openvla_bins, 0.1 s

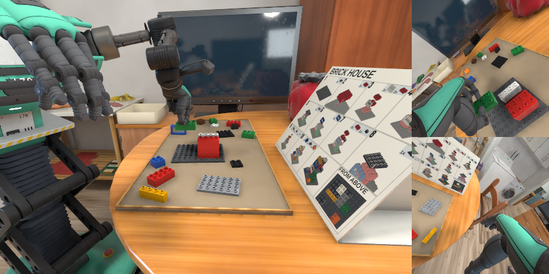R -180 -44 274, 2 94 35, 90 13 -41, 96, tips 15 -12 123, 21 106 124, 4 107 126, -13 107 122, -28 104 102. L -65 -41 638, 3 93 36, -12 36 -92, 8, tips 18 -30 107, 18 -62 108, 7 -45 63, -10 -43 56, -22 -41 51. Base. Camera 287, -3 -94 -34

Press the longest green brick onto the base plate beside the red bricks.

128 128 128 128 128 128 255 128 128 128 128 128 128 128 128 128 128 128 128 128 128 128 129 133 129 128 124 126 0 128 130 129 127 127 129 128 128 128 128 128 128 128 128 128 128 128 128
